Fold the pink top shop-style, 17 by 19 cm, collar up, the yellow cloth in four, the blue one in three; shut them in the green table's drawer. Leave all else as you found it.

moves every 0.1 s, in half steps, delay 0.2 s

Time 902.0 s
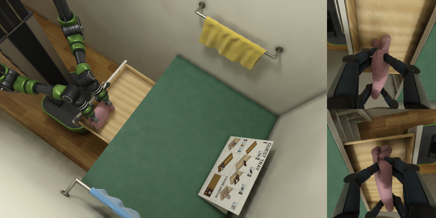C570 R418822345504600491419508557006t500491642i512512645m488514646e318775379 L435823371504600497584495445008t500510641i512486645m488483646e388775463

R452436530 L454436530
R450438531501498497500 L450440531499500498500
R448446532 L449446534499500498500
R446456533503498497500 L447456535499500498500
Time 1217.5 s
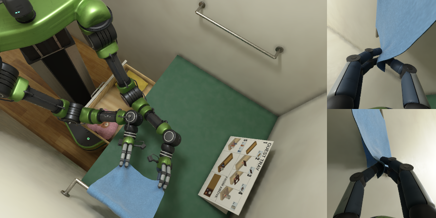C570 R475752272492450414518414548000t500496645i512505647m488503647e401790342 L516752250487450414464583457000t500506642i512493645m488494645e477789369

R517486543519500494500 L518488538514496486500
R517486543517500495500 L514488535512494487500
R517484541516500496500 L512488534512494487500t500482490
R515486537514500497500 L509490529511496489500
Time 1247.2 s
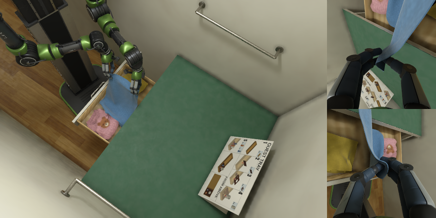C570 R443807407507575435456444430000t500497645i512505647m488503647e349751404 L482807381493572431539566564000t500505642i512493645m488494645e428751478

R485532478502502504500 L483530479505498496500
R482530477502502504500 L482528477
R481530475502502504500 L483528474503500497500
R481528475502502504500 L481526473505500496500
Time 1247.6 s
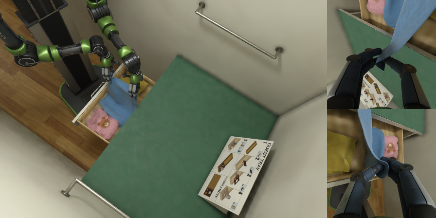C570 R441813404505576435456444430000t500498645i512505647m488503647e348751404 L480813378495574433540563566000t500505642i512493645m488494645e429751477

R481528473502502504500 L481526473
R481526473502502504500 L480526472505500496500
R481526473502502504500 L480526472
R481526473502502504500 L478524472503500497500
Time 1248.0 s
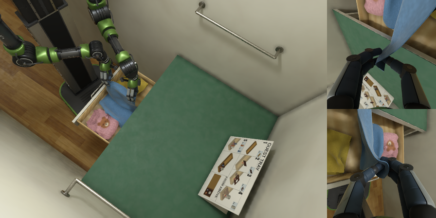C570 R438818399503577436456443430000t500497645i512505647m488503647e346751403 L477818374497575434541561568000t500505642i512493645m488494645e430751474

R480526472 L479524474503500497500
R480526472501502502500 L481526473505500496500
R481528473501502502500 L481526473
R481528473501502502500 L481526473504502498500
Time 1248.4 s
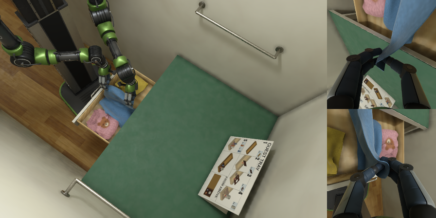C570 R435822394500577437457443430000t500498645i512505647m488503647e344751403 L474822369498577436543559569000t500505642i512493645m488494645e432751470

R481528473503502501500 L481526475
R481526473 L481526475504502500500
R481526475504500500500 L481526473
R481528475 L481528473504500498500
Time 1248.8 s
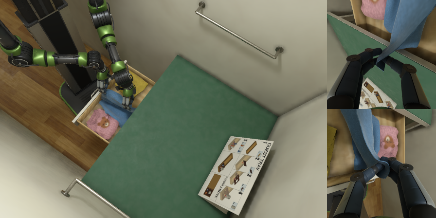C570 R432827390499578438456443430000t500498645i512505647m488503647e342751403 L471827365498578437544557570000t500505642i512493645m488494645e433750465

R481528473504502498500 L481528475504500498500
R481528473 L481528475
R481528475502502499500 L483526474503502501500
R484526476503500501500 L484524476503502501500
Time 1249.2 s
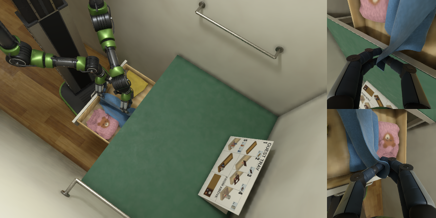C570 R429831386498579439456445429000t500498645i512505647m488503647e340751403 L469831361498579439544555571000t500505642i512493645m488494645e434749459

R485524478503500501500 L485520478
R486518482 L486518482504500498500
R488514487502502499500 L488514487
R492510490 L492510490502500499500
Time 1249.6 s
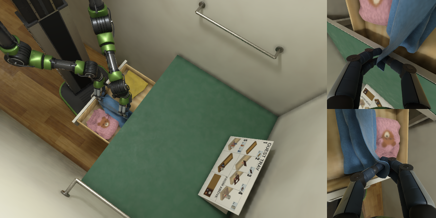C570 R426836381498580440456446429000t500498645i512505647m488503647e339751404 L466836356498580440544554571000t500505642i512493645m488494645e435747453

L493506494
R497504497
hold
hold
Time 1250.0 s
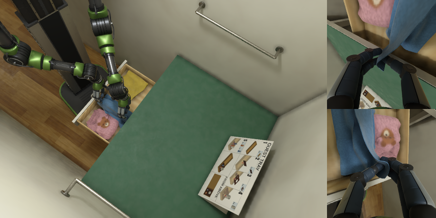C570 R425838380498581441455446428000t500498645i512505647m488503647e339751404 L464838354498581441545553572000t500505642i512493645m488494645e436746450

hold
hold
R499498503
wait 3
R501496502 L502496504
R502494506 L502494506
R504488509 L504488509
R505482513498498501500 L505482513498500501500
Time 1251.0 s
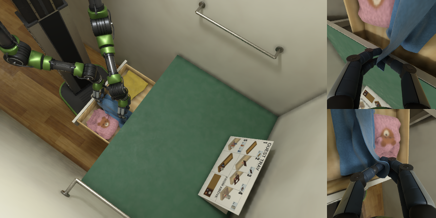C570 R425838380498581441455446429000t500498645i512505647m488503647e339751404 L464838354498581441545553572000t500505642i512493645m488494645e436746449

R509474518 L509474518
R512470523497498499500 L512470523496498500500
R515466526 L514466524
R515464526496500500500 L515464526496498500500
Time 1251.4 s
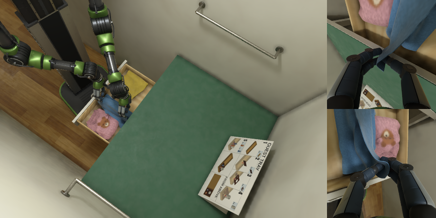C570 R426836381498581441455446428000t500498645i512505647m488503647e339751404 L465836356498581441544554572000t500505642i512493645m488494645e435747452

R516464528 L515462526
R516464528496498500500 L516464528496500500500
R518464527 L517466530
R518464529497498499500 L516466528496498500500
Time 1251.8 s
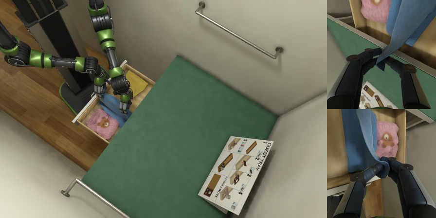C570 R428831385498580439456445429000t500498645i512505647m488503647e339751403 L468831359498580439544555571000t500505642i512493645m488494645e434749459

R518466529496498500500 L516466528
R517466530 L517466530496498500500
R517466530497498499500 L517466530496500502500
R517466530498498496500 L517464530494500502500
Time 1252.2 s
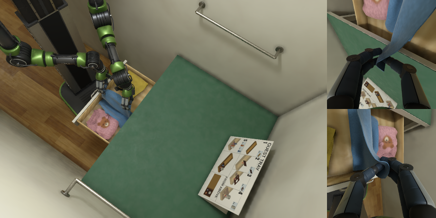C570 R432824390499578438456444430000t500498645i512505647m488503647e341751403 L471824364499578438543557570000t500505642i512493645m488494645e433750465

R517464530498498496500 L518464529
R517464530498498496500 L518464529494500502500
R517464532498498496500 L519466531495500504500
R517466532498498496500 L517468532495500504500
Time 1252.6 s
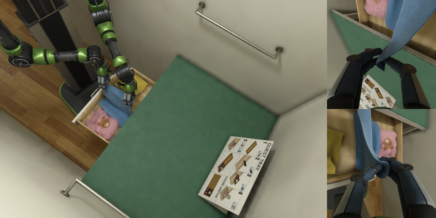C570 R435819395501577437456443430000t500498645i512505647m488504648e343751403 L474819369498577436543559569000t500505642i512493645m488495645e431751470

R519468531498498496500 L519468531495500504500
R517472532498498496500 L518472534
R518476534500498494500 L520474533494500502500
R521480535 L521480535494500502500
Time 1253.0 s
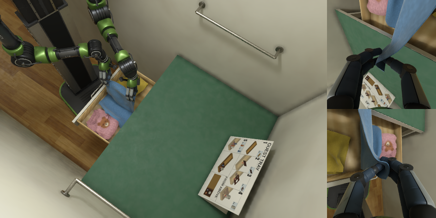C570 R438813400503577436456444430000t500498645i512505647m488504648e345751403 L477813374496575434541562567000t500505642i512493645m488495645e430751474

R521482535501498493500 L521482535
R521484537504498494500 L521484537497500503500
R521486537506498493500 L521486537
R521488537506498493500 L522488538499500503500
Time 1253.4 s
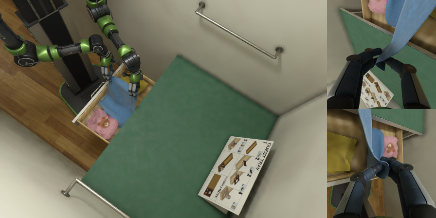C570 R442810405506577436455445430000t500498645i512505647m488504648e348751404 L481810380495573432540564565000t500505642i512493645m488495645e428751477

R521490537506498493500 L522490538499502503500
R520492537506498493500 L522492538
R518494534506500493500 L521494535497500503500
R516496528504500494500 L517496530
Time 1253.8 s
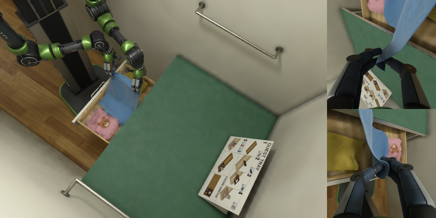C570 R446808411510578438454449427000t500498645i512505647m488504648e350751405 L485808386494572431539565565000t500505642i512493645m488495645e427751479

R511498521 L511498521498500501500
R506498515 L506498515
R503498507501498497500 L503498507
hold
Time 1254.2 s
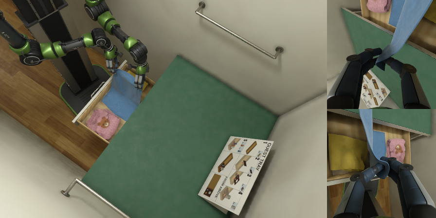C570 R449807416512579440453452426000t500498644i512505647m488504648e353751406 L488807391492571430538567564000t500505642i512493645m488495645e426751480

hold
L498498501
hold
hold
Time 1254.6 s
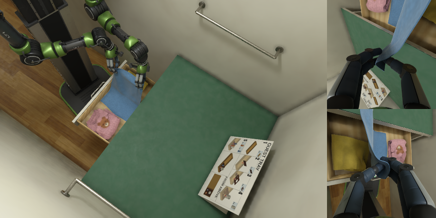C570 R450807417513580441453453426000t500498644i512505647m488504648e353751406 L489807392492571430539567564000t500505642i512493645m488495645e426751481

R496500500 L497500499
R494500496 L494500496
R492502490499502503500 L491502489
R488504486497502503500 L487502484502500499500
R483506479495502504500 L482504477
R481508473493500505500 L478506472502500499500
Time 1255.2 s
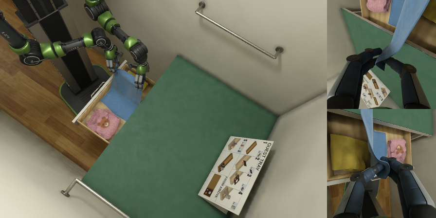C570 R449807416513580441453452426000t500498644i512505647m488504648e353751406 L488807391492571430539567564000t500505642i512493645m488495645e426751481

R479510470493500505500 L476510469501500497500
R478512468494500507500 L476512467501500497500
R476512469494502507500 L476512467501500497500
R476514469494502507500 L476514469503500497500
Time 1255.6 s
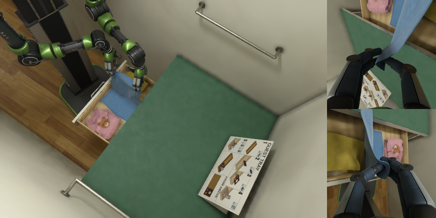C570 R446808412511578438454449427000t500498644i512505647m488504648e351751405 L486809387493572431539566564000t500505642i512493645m488495645e427751480

R476516469496502506500 L478516468
R479518470498502505500 L479518470503500497500
R479520470500502504500 L477520470503500497500
R480522472500502504500 L477520470503500497500
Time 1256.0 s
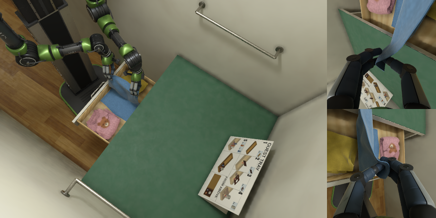C570 R442811406507577436455445429000t500498644i512505647m488504648e349751404 L482812381494573432540564565000t500505642i512493645m488495645e428751478

R480524472500502504500 L480524472505500496500
R480526472500502504500 L480526472
R480528472502502504500 L480526472505500496500
R481530473502502504500 L481528473
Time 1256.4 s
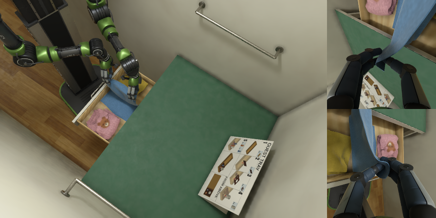C570 R439815401504577436456444430000t500498644i512505647m488504648e347751404 L478815376496575434541562567000t500505642i512493645m488495645e430751475

R481530473502502504500 L479528474505500496500
R481530473500502504500 L481528473
R481528473500502504500 L480526472503500497500
R481528473502502504500 L481528473504500498500
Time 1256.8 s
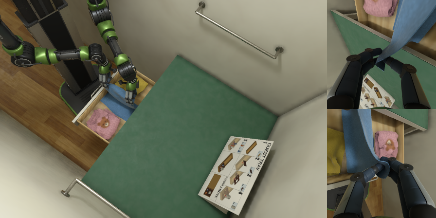C570 R437819397502577437456443430000t500498644i512505647m488504648e345751403 L476820372497576435542560568000t500505642i512493645m488495645e431751471

R481528473 L481526473504500498500
R480528472503502501500 L481526473504500498500
R480528472 L481526473504500498500
R481526473504502498500 L481526473504500498500
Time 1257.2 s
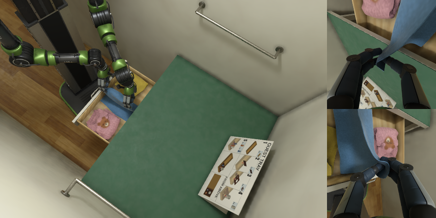C570 R434824392499578437457443430000t500498644i512505647m488504648e343751403 L473825367498577437543558569000t500505642i512493645m488495645e433750467

R481528473 L481526473
R481528473504502500500 L481526473504502500500
R481528473 L481528473
R481528473 L481528473504502500500
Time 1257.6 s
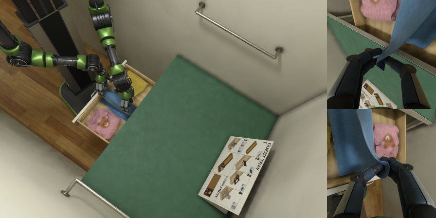C570 R430830387499579439456444429000t500498644i512505647m488504648e341751403 L469830362499579438543556571000t500505642i512493645m488495645e434750461

R481526475502500499500 L481528475
R481526475502500499500 L481524475
R485522478504502498500 L483522479502500499500
R487518484 L487516484
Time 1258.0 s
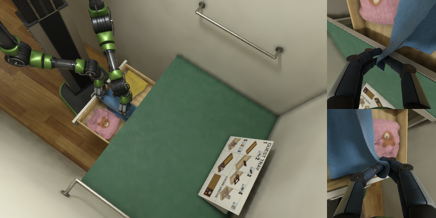C570 R427835382498580440456445429000t500498644i512505647m488504648e339751404 L466835357498580440544554571000t500505642i512493645m488495645e435748455

R491514489 L491512489502500499500
R493510492 L494508491
hold
hold
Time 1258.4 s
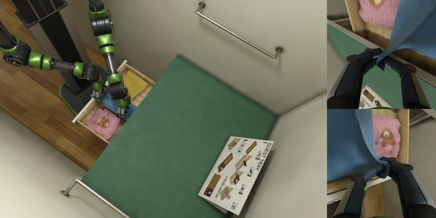C570 R425838380498581441455447428000t500498644i512505647m488504648e338751404 L464837354498581441544554572000t500505642i512493645m488495645e436746450

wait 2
R499500503 L499500503
R499504503503500501500 L499504503
R498510505 L497510503
R499516507504502500500 L496516506
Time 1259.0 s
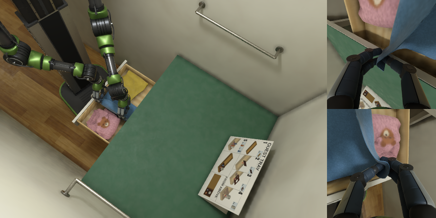C570 R425838379498581441455447428000t500498644i512505647m488504648e338751404 L464838354498581441544553572000t500505642i512493645m488495645e436746449

R497522510506502500500 L497522508
R501526513507502501500 L498526512
R502526516505502502500 L502526514
R508526520503502503500 L506526519501502502500
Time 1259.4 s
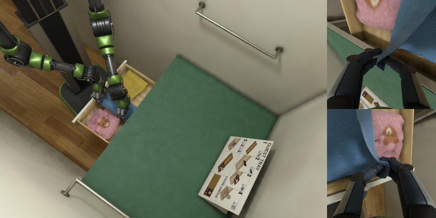C570 R425841380497582444455449427000t500498644i512505647m488504648e339751404 L464841354498581441544554572000t500505642i512493645m488495645e436746448

R512522523503502503500 L510524524
R515520526502502504500 L513522527501502502500
R519518531502502504500 L517520530501502502500
R520518533502502504500 L519518531501502502500
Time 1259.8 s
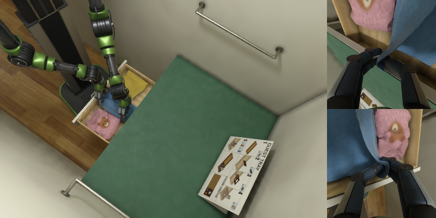C570 R426846383495584445455450427000t500498644i512505647m488504648e343751404 L465846357497581441544554572000t500505642i512493645m488495645e437746448

R521518535502504504500 L520518533502502504500
R521518535 L519518531
R522518532500502504500 L519518531499500503500
R519518531 L518518529499500503500
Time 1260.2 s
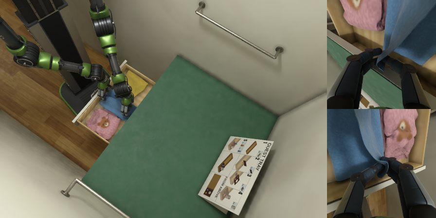C570 R429849388493584446455449427000t500498644i512505647m488504648e349751404 L468849362495581442544554572000t500505642i512493645m488495645e438746449

R519518531 L518518529
R519518531499502503500 L518518527499502503500
R519520531 L518518529
R521518530 L518518527496502502500
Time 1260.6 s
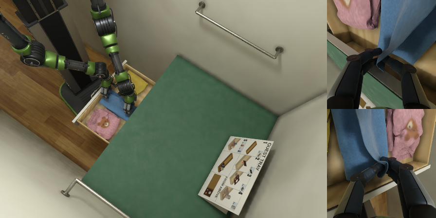C570 R433852393491583446455448428000t500498644i512505647m488504648e356751404 L471852367494581441544555571000t500505642i512493645m488495645e439746451

R518518529499500503500 L518518527
R518518527 L515518526498500501500
R516516524 L514516524499500503500
R513512521 L512512519
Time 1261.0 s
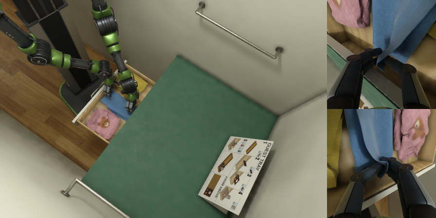C570 R436856398489583445455447428000t500498644i512505647m488504648e364750406 L475856371492580440544557570000t500505642i512493645m488495645e441746452

R508508514498500501500 L510508513
R506506510
L502502506
hold
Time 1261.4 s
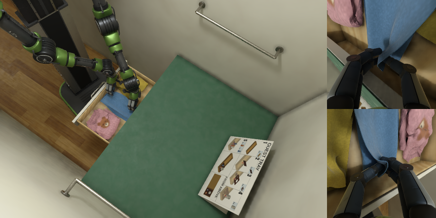C570 R439858401489582444456446429000t500498644i512505647m488504648e370748408 L477858374491580440543557570000t500505642i512493645m488494645e442746452

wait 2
R497498499m500479488 L497498499t500483491
R497496497t500517490i500483491m500484491 L497496497t500489494i500511495m500509495
R495496498t500499498i500499497m500500497 L494494496t500502500i500500499m500498499
R495494498t500495501i500501499m500502499 L494492496t500509503i500494501m500492501
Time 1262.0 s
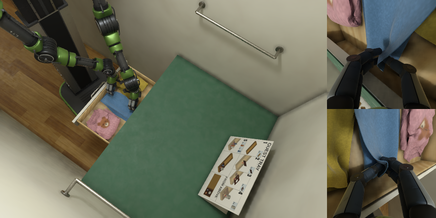C570 R439858402489582444456445429000t500498644i512505647m488504648e372748408 L477858375491580440543557570000t500505642i512493645m488494645e442746452

R497492499t500485501i500510499m500512499 L496492500t500515504i500488502m500487502
R498492501t500489503i500505500m500507500 L499490503t500512503i500491502m500490502
R502490506t500484501i500512499m500513499 L502490510t500510501i500491501m500491501
R507490512t500490500i500509500m500509500 L503490514t500504500i500496500m500496500
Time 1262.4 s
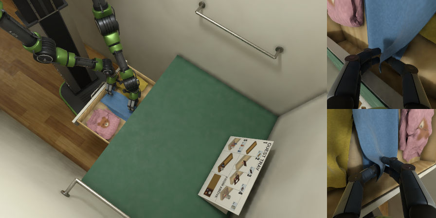C570 R439857401489582444456446429000t500493644i512508647m488508647e371748408 L477857374491580440543557570007t500512644i512488646m488488645e442746452

R509490518t500494499 L506490519
R513490521t500498500 L509490522m500499500
R514492523 L511492526
R516492524 L511492526
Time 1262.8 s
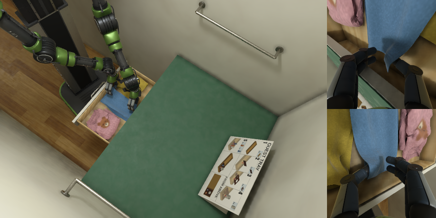C570 R440856403488582444456446429024t500479645i512519646m488519646e371748408 L477856376491580440543557570023t500521646i512481646m488480646e441747455

R514492523 L511492526
R511494521 L510494524
R509490518502500499500 L508490520
R508484514502500495500 L506484519
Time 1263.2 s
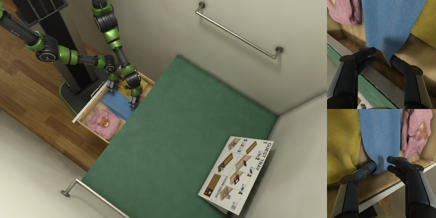C570 R442855406488582444456445429025t500478646i512520646m488520646e374747410 L479855380491580440543557570024t500521646i512480646m488480646e439749460

R507472517503496490500 L508474525
R505462522502494488500 L510462530497498499500
R505452522503494486500 L508452531
R502446516503494486500 L505446524497498497500
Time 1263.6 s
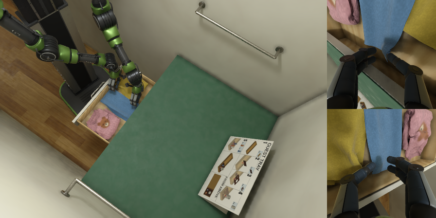C570 R444853409490583445455447428025t500478646i512520646m488520646e373748410 L481853383491580440543557570024t500521646i512480646m488480646e438750464

R499444509502496488500 L504442516
R500442504501496491500 L501442508
R498440501 L500440504
R496438502500498496500 L499440503497498499500
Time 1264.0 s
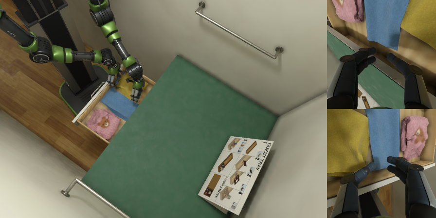C570 R445844412499584446454452426025t500478646i512520646m488520646e364750408 L482844388493579439543558569024t500521646i512480646m488480646e433751471

R494438500500498496500 L497438503
R494436500500498496500 L497436503
R494436500500498496500 L497434503
R494434500 L497434503
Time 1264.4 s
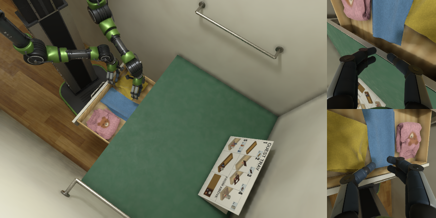C570 R445834412502584446453453425025t500478646i512520646m488520646e357751407 L483835388493578438543558569024t500521646i512480646m488480646e430751476

R493434499500498496500 L496432502499498498500
R491432499 L496432502
R490434497500500496500 L496432502
R490434497 L496434502497500499500
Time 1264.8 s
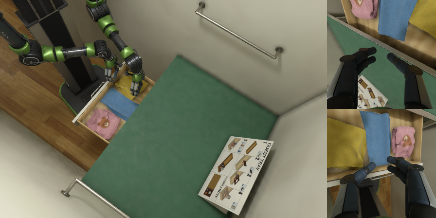C570 R444825412504585447453455424025t500478646i512520646m488520646e352751405 L483825389494578438543558569024t500521646i512480646m488480646e428751479

R490448497499500498500 L496446502
R493460499499498498500 L496460502
hold
L498488501
